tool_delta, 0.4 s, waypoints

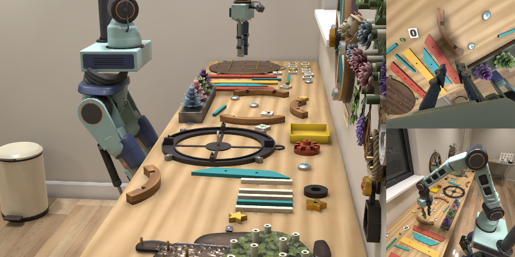R 183 396 2360, -1 100 0, -44 -1 -90, 30. Base. Camera 1368, -1 29 96, 100 3 0

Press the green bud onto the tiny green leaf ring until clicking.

R590372497501500497500
